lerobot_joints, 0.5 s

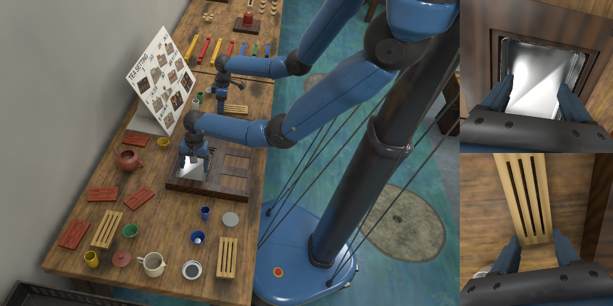R joints 19 11 65 0 -77 -25, 465 -346 18, -1 0 -100, -10 99 1, 55. L joints -23 21 54 0 -74 -67, 503 37 31, 0 0 -100, 100 -1 0, 77. Torso joints 817. Base. Camera 326 833 985, 4 -68 -73, -99 -14 8
{"right_j1.pos": 18.8, "right_j2.pos": 11.5, "right_j3.pos": 64.9, "right_j4.pos": 0.1, "right_j5.pos": -76.8, "right_j6.pos": -24.9, "right_grip.pos": 59, "left_j1.pos": -23.0, "left_j2.pos": 20.6, "left_j3.pos": 53.9, "left_j4.pos": -0.2, "left_j5.pos": -74.4, "left_j6.pos": -67.2, "left_grip.pos": 81, "t1.pos": 816.8, "forward.pos": 0.0, "left.pos": 0.0, "turn_left.pos": 0.0}

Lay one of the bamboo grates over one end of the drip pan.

{"right_j1.pos": 17.2, "right_j2.pos": 9.2, "right_j3.pos": 73.8, "right_j4.pos": 0.1, "right_j5.pos": -83.4, "right_j6.pos": -22.8, "right_grip.pos": 50, "left_j1.pos": -23.0, "left_j2.pos": 18.6, "left_j3.pos": 61.7, "left_j4.pos": -0.2, "left_j5.pos": -80.2, "left_j6.pos": -67.3, "left_grip.pos": 81, "t1.pos": 816.8, "forward.pos": 0.0, "left.pos": 0.0, "turn_left.pos": 0.0}
